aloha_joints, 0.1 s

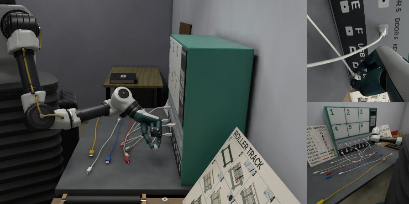R joints -4 24 100 -23 -69 11, 396 -492 907, -16 -64 -75, 97 -24 0, 0, tips 15 36 124, 16 59 126, 6 44 63, -10 41 57, -22 41 51. Torso joints 432. Base. Camera -155 -1389 1386, 50 82 -28, 86 -51 2
[-0.067, 0.425, 1.741, -0.401, -1.204, 0.189, 0.00, 0.015, 0.036, 0.124, 0.016, 0.059, 0.126, 0.006, 0.044, 0.063, -0.010, 0.041, 0.057, -0.022, 0.041, 0.051, 0.432, 0.000, 0.000, 0.000]

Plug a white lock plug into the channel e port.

[-0.160, 0.475, 1.926, -0.299, -1.193, 0.075, 0.00, 0.017, 0.054, 0.117, 0.019, 0.040, 0.118, 0.006, 0.045, 0.063, -0.011, 0.043, 0.056, -0.021, 0.041, 0.052, 0.432, 0.000, 0.000, 0.000]
